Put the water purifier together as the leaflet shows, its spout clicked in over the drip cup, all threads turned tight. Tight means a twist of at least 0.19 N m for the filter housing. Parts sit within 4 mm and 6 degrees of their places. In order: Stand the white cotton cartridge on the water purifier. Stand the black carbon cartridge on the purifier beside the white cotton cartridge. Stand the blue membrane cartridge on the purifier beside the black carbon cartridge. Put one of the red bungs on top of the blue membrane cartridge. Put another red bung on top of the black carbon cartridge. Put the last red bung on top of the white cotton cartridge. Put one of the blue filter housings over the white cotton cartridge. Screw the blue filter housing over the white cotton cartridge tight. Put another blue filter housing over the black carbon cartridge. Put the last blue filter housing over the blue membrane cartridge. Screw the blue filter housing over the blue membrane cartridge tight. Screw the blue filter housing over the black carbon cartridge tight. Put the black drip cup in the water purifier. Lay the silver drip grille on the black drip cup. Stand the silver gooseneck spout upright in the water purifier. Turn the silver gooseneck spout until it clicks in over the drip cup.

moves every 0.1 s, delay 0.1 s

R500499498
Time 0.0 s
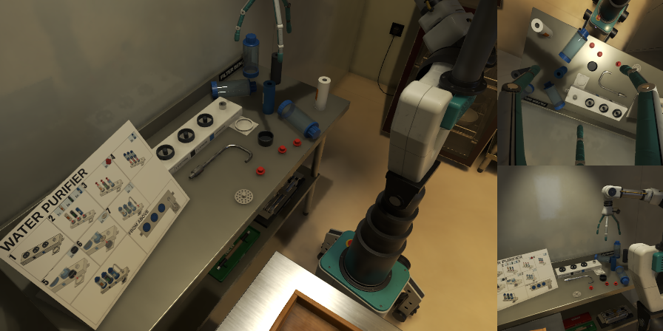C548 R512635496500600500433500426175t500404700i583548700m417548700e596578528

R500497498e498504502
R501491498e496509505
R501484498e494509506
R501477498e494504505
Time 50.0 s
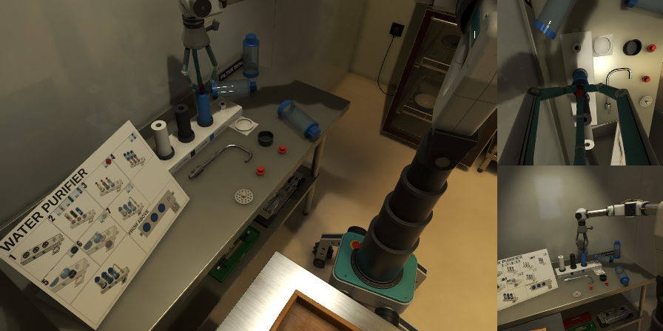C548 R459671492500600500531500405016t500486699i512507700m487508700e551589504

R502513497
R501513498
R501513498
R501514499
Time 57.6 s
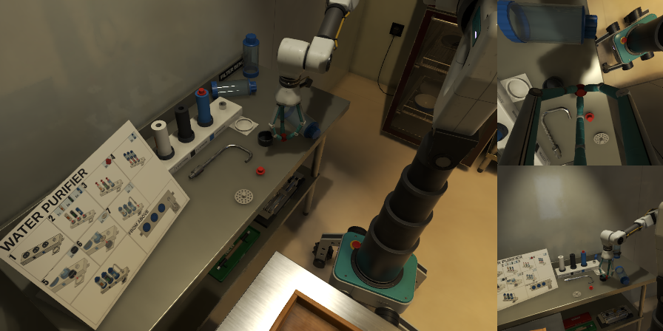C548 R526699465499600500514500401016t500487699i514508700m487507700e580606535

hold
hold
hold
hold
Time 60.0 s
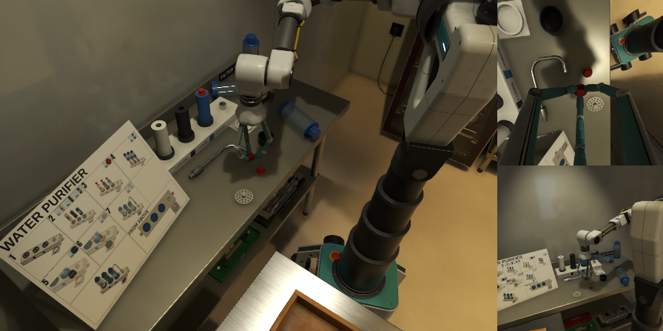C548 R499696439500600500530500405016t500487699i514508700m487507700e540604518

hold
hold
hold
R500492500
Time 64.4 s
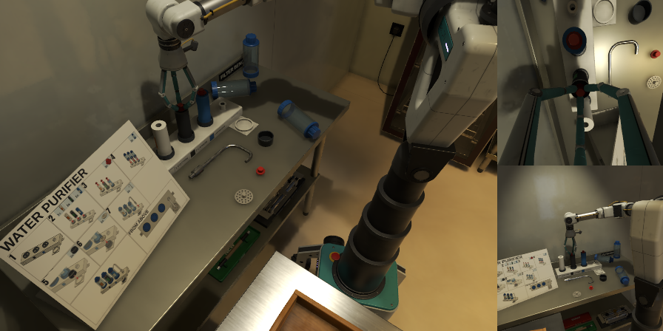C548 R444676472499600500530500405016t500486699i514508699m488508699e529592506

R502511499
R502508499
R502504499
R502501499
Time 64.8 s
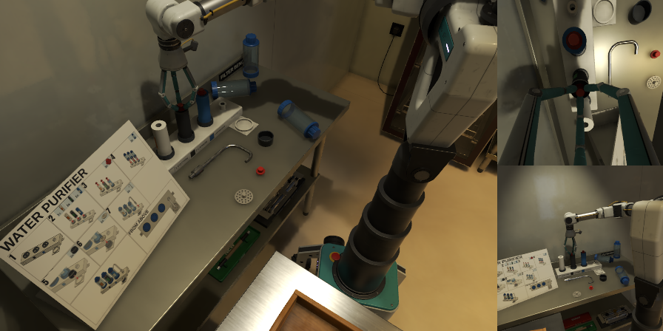C548 R444676472499600500530500405016t500486699i514508699m488507699e529592506

hold
hold
R502501498
hold
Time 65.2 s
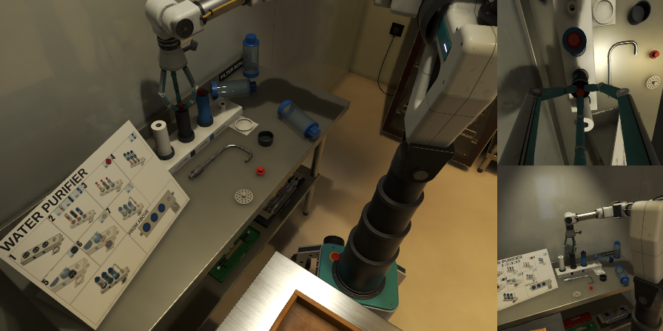C548 R444676472500600500530500405016t500486699i514508699m487508699e529592506

hold
R502504498
R502507498e499501499
R502510499
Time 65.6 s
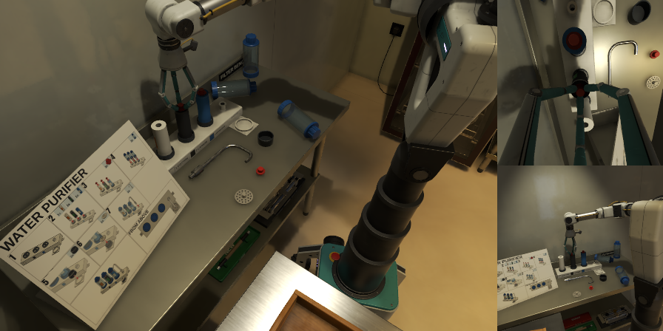C548 R444676472500600500530500405016t500486699i514508699m487507699e529592506

R502514499
R501517499
R501521499
R501524499
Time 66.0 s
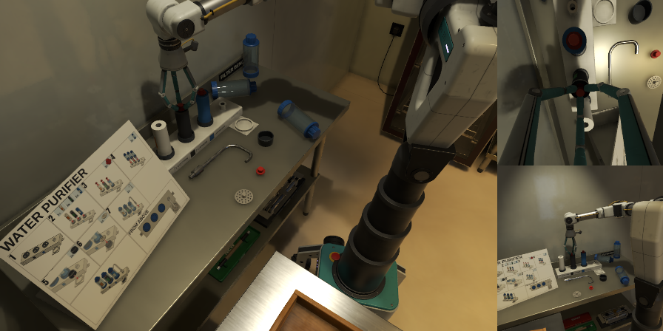C548 R444676472499600500530500405016t500486699i514508699m488508699e529591506

R502526499
R502527499
R502525499
R502519499
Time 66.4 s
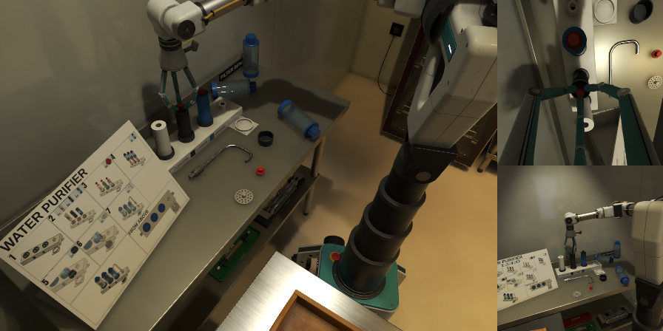C548 R444676472498600500530501405017t500486699i514508698m488508699e529592506

R502512499
R502506499
R502501499
R502500498
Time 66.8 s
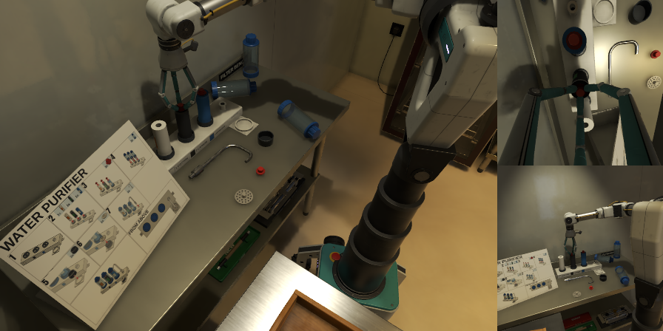C548 R444676472499600500530500405016t500486699i514508699m487508699e529592506

hold
hold
hold
hold
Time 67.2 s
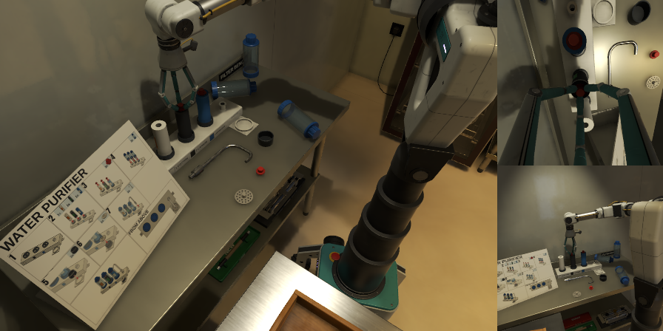C548 R444676472500600500530500405016t500486699i514508699m487507699e529591506

Rt500514495i481489493m519489493
Rt500505497i491495496m509495496
Rt500494500i502501500m497502500
Rt500490501i507504501m492504501
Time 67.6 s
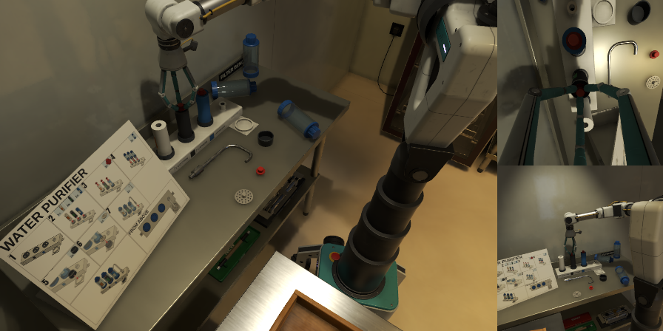C548 R444676472500600500530500405017t500485698i514507699m487507699e529591507

Rt500490501i508505501m491506501
Ri507505501
Rt500499500i503502500m499501500
hold
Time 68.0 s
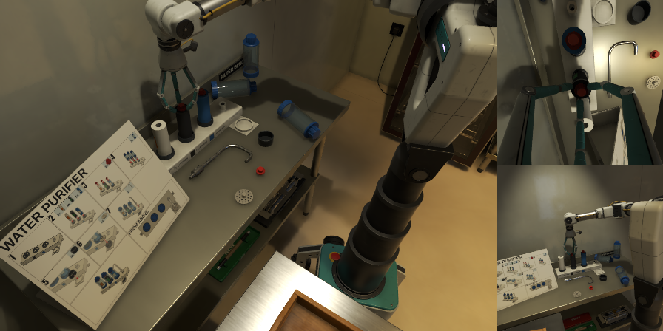C548 R444676472500600500530500405036t500475699i521512699m479512700e529591507

R501497499t500499500i503502500m499500500
R502489499i501501500
R504480498
R513477493i499499500e507488510
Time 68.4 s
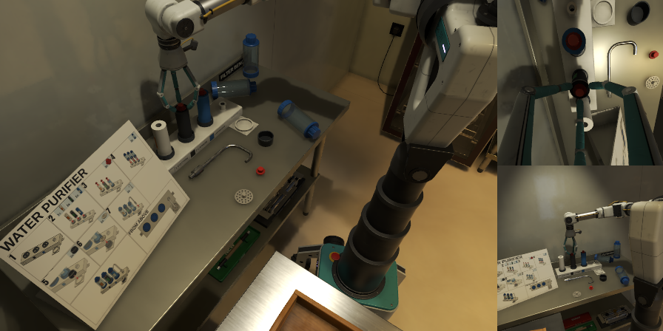C548 R445674472500600500530500405038t500475699i523514699m478512700e529591507

R525481486e511490515
R542491478e517493522
R556500471
R564509467
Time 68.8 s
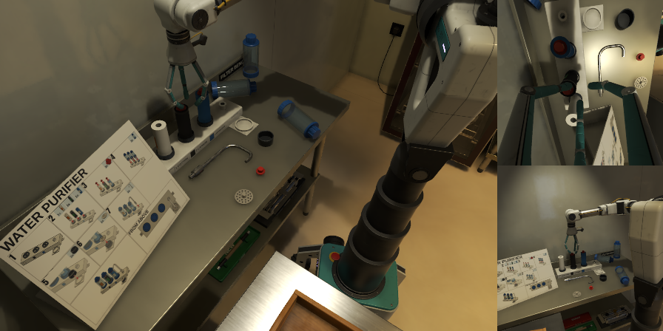C548 R454669467499600500530500405038t500475699i522513699m478512700e533587512

R567514465
R567519464
R567522464e516513514
R566527466e513515510
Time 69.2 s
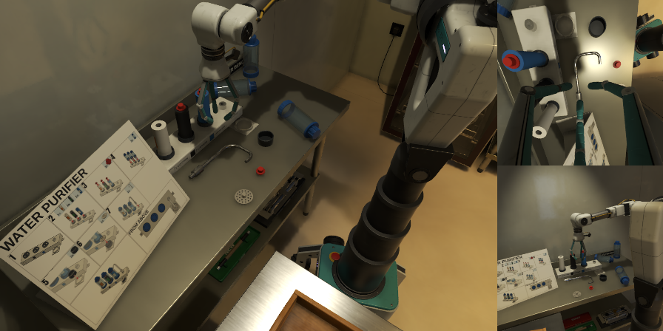C548 R477675455499600500530501405038t500475699i522513699m478512700e540590520

R563531467e510519506
R559539469e508525503
R552545472
R539548479
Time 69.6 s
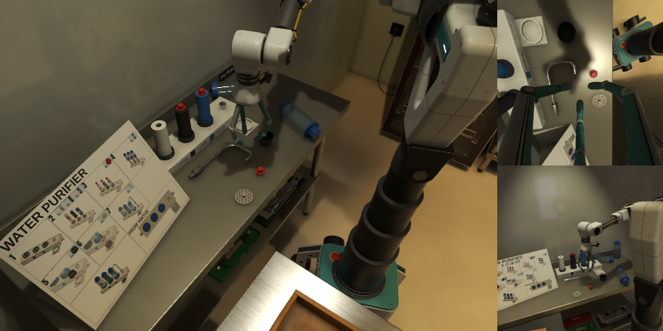C548 R499687444499600500530501405038t500475699i522513699m478512700e544596522

R525547486
R512539493
R504529497
R501516499
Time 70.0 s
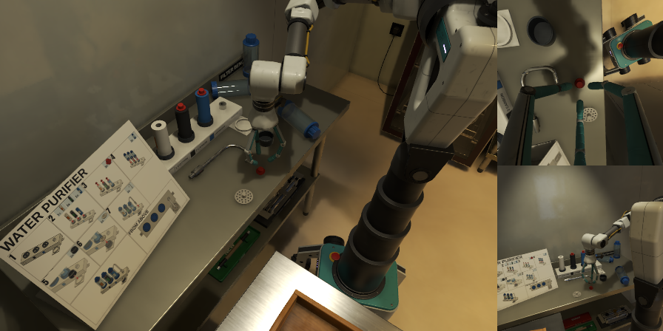C548 R508702440500600500530500405038t500475699i522513699m478512700e545607520

hold
hold
hold
hold
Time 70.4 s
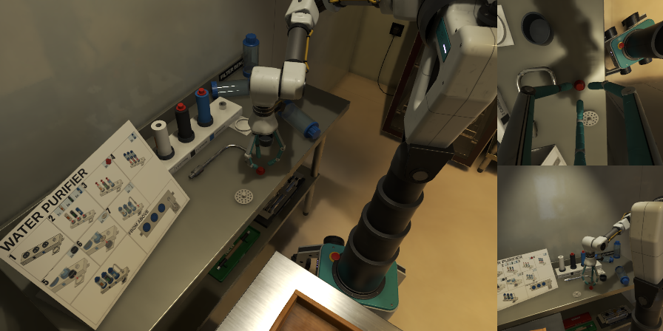C548 R508705440500600500530500405038t500475699i522513699m478512700e545610520

hold
hold
R500507499
R499516499
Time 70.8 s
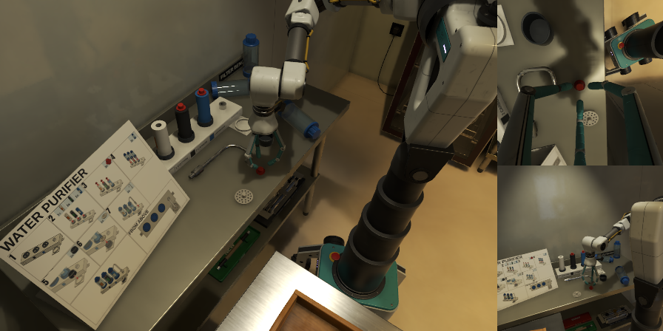C548 R508705440500600500530500405038t500475699i522513699m478512700e545610520

R499523499
R500523499
R500515499
R501507499
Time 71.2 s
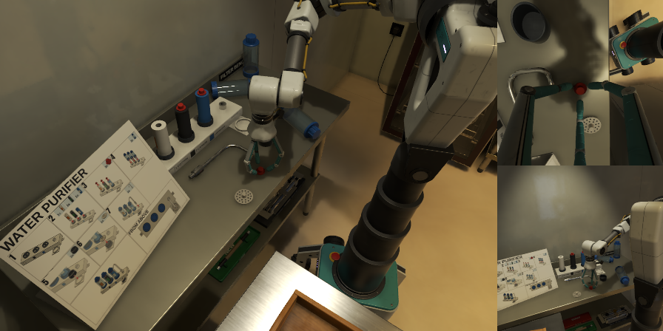C548 R507713440500600500530500405038t500475699i522513699m478512700e545613519

hold
hold
hold
Rt500505500i496497500m505497500
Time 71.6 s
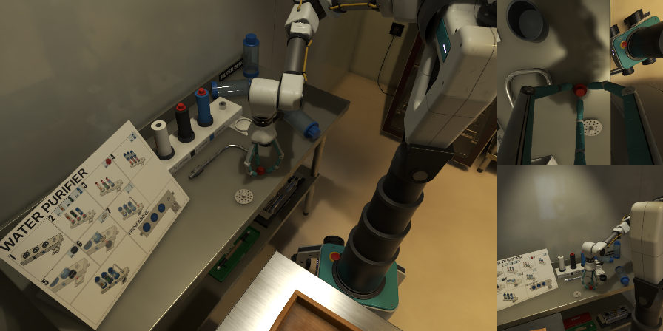C548 R507714440500600500530500405038t500475699i522513699m478512700e546614518

Rt500510500i491495500m510494500
Rt500511500i490494500m511494500
Rt500511500i490495500m505497500
Rt500504499i494497498m506497498
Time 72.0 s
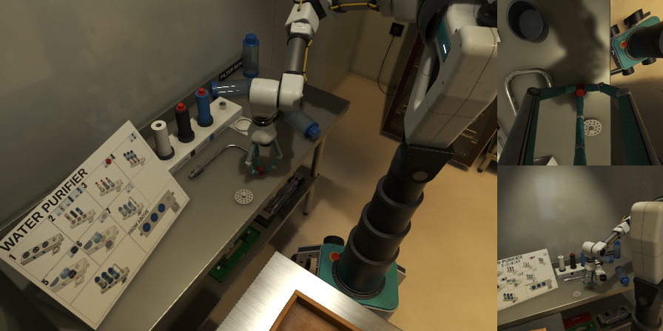C548 R507714440500600500530500405017t500485699i514508700m487507700e546614518

Rt500509496i487493494m514492494
Rt500514493i480488490m522488490
Rt500515494i479488491m522488490
R501493498
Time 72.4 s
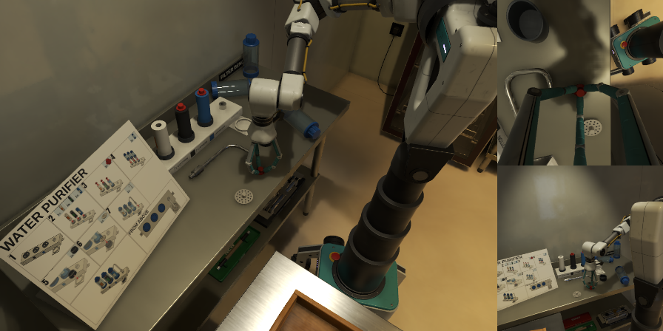C548 R507714440500600500530500405016t500486698i513508700m487507700e546614518

R501483498
R497467499e498480506
R491452501e496471507
R479442503e492466504
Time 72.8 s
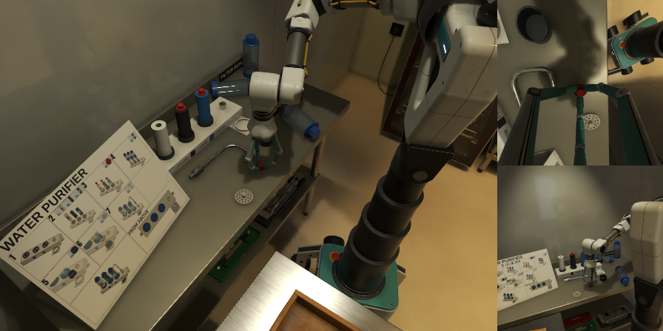C548 R507707440500600500530500405016t500486698i513508700m487507700e545612519

R466440504e489464501
R454444506e486466496
R444450507e483468491
R438456509
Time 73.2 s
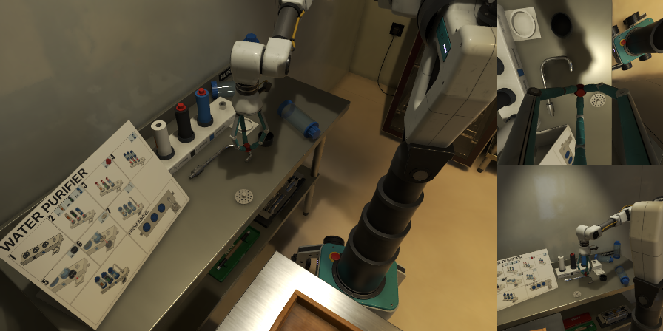C548 R494687442500600500530500405016t500486698i513508700m487507700e541599519

R434461509
R432466509
R431470510
R430472510
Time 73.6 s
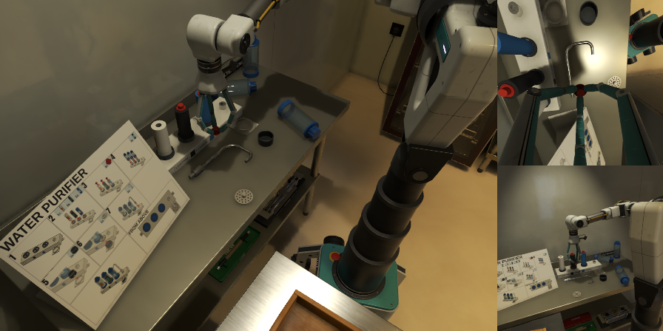C548 R471674445501600500530500405016t500486698i513508700m487507700e534591513

R430474510e474488463
R431479510e471489456
R432483510e473492451
R442493509e476499451
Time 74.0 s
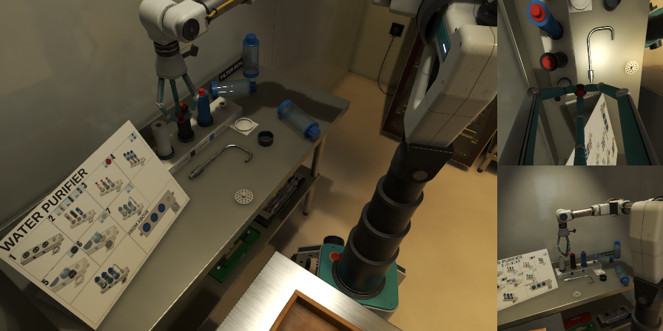C548 R445666449501600500531499405016t500486698i513508700m487507700e524587500

R458503506
R476513504
R490516502
R497513501
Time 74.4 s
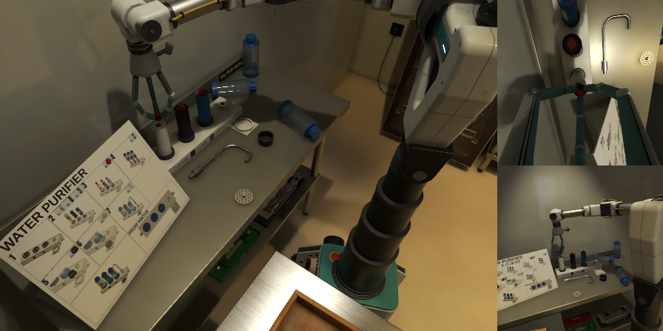C548 R431668451501600500531499405016t500486698i513508700m487507700e517587484

hold
hold
hold
hold
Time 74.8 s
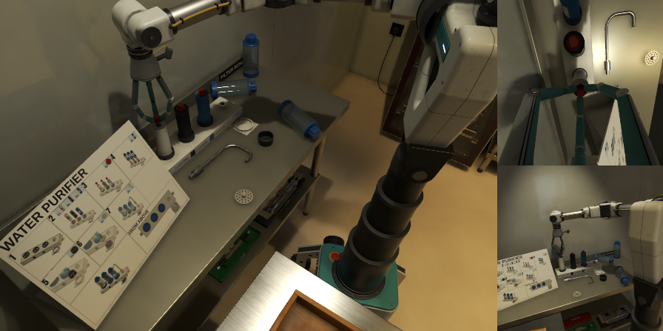C548 R430670452500600500530500405016t500486698i513508700m487507700e517589483

hold
hold
hold
R501504499
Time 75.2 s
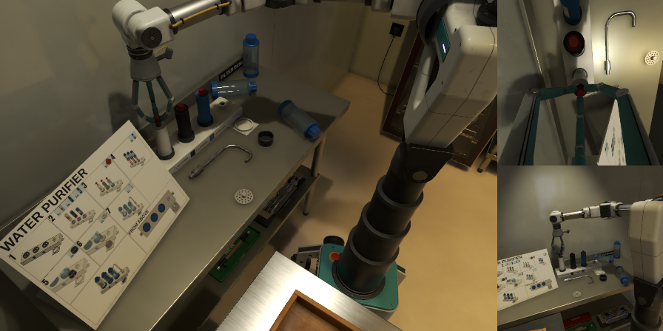C548 R430670452500600500530500405016t500486698i513508700m487507700e517589483

R501509499
R501514499
R501514499
R501513499
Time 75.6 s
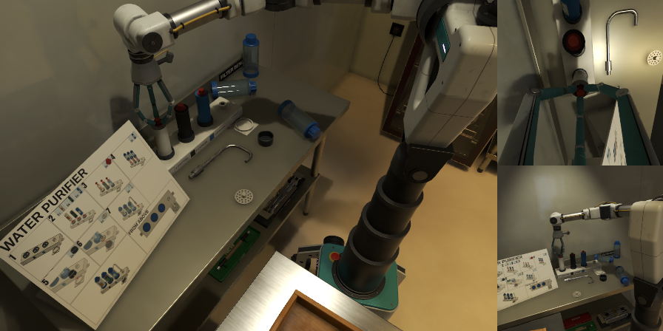C548 R430674452500600500530500405016t500486698i514508700m487508700e517592483

R501514499
R501517499
R501518499
R502518499
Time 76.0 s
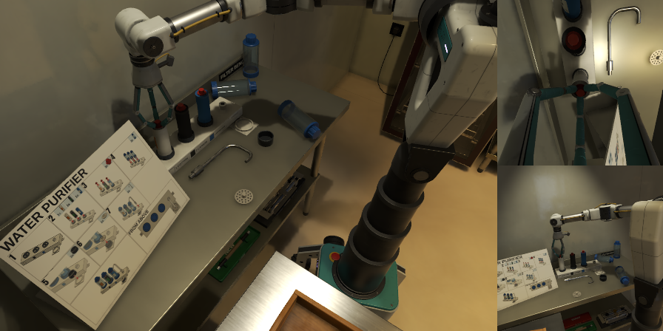C548 R430676452499600500530500405016t500486698i514507699m487507699e517593482

R501516500
R501513500
R501509500
R502506500
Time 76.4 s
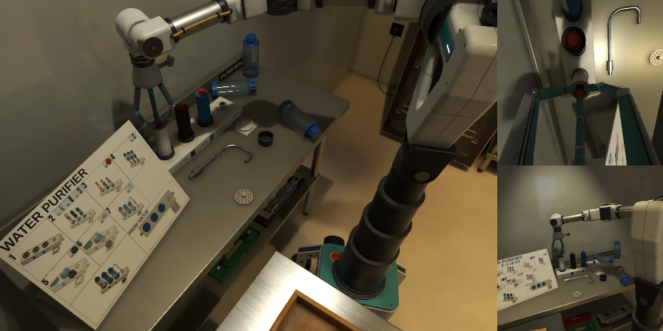C548 R430676452499600500530500405017t500486698i514507698m487507699e517593481

R502503500
R502502500
R502502499
hold
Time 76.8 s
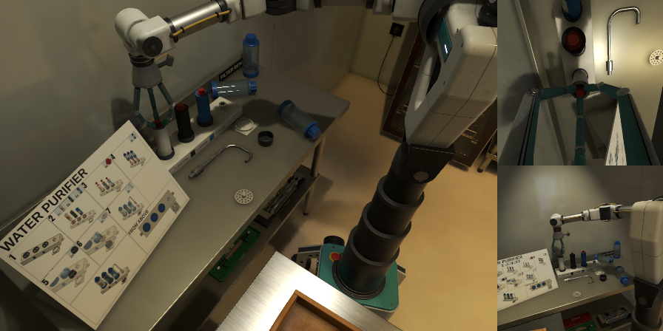C548 R430676452500600499530500405016t500486698i514507699m487507699e517593482

hold
hold
Rt500513496i481490493m519489493
Rt500504499i491496497m509495497
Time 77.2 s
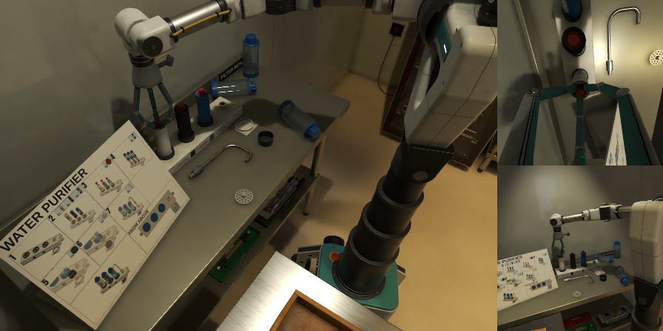C548 R430676452500600500530500405016t500486698i514507699m487507699e517593482

Rt500494501i502502500m497502500
Rt500491501i506505501m493505501
Rt500490501i508506501m491506501
Rt500493501i508505501m492505501
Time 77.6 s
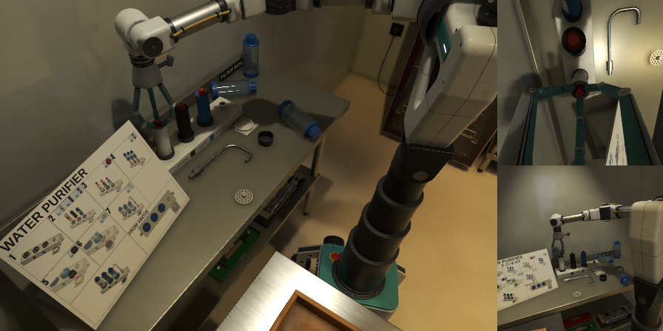C548 R430676452500600500530500405026t500479699i516510699m484509699e517593482

Rt500498500m494504501
Rt500501500i504502501m498501500
R502498499t500496500i507504501m496502500
R502489500t500490500i513508501m492504500e499492501
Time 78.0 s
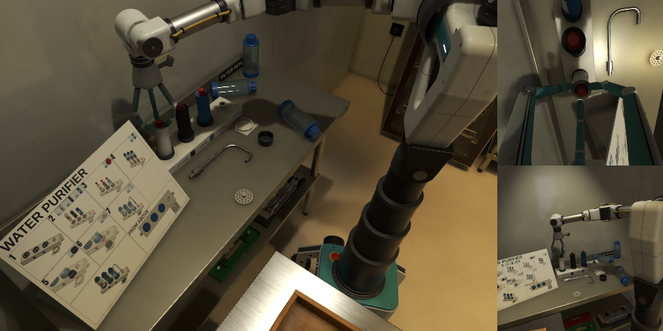C548 R430676452500600500530500405037t500476699i522513699m478513699e517593482

R504480504t500489500i515509501m491505500
R509472515500502501500i507504500
R518471528500503501500i499499500m498501500
R527474545500505501500
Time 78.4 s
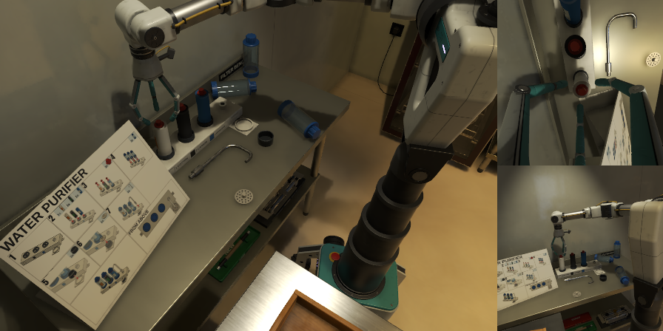C548 R432670455499600500529500404062t500464699i535521700m469518699e518590486

R533479557500506501500i497498500e531489558
R536483564500507500500e536490557
R538487566500507500500e539492554
R537489565500507500500e541495549
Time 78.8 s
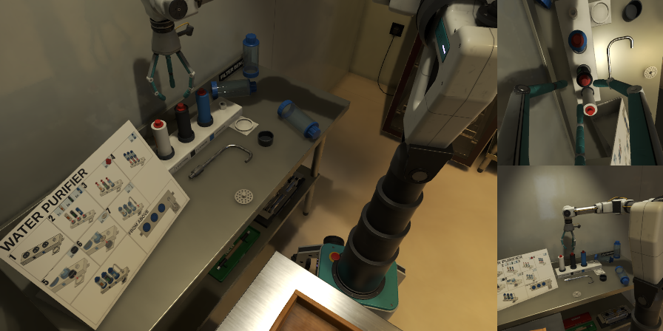C548 R443663475498600500522501402060t500464699i532519700m469518699e528585506

R538491565500508501500e542497546
R537492565501508501500e545498542
R538494566501509501500e545499538
R538495566501509500500e544499533
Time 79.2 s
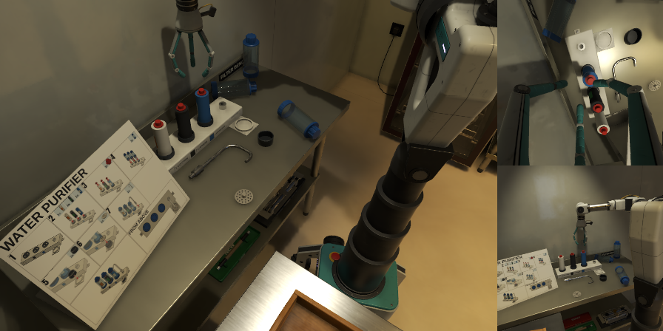C548 R455660499496600501513501401060t500464699i532519700m469518699e544583524

R538495566500509501500e546499531
R538496565501509501500e545499527
R538496566501509501500
R537495565501509501500
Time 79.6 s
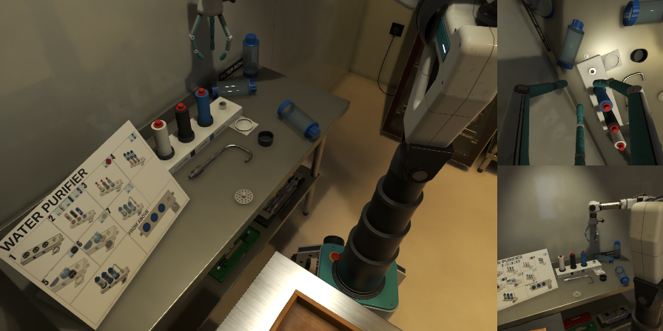C548 R468659523495600502502502400060t500464699i532518700m469518699e561583536

R537497566501509501500
R537498566501508501500
R538499566501508500500
R538501566501508500500e532501509
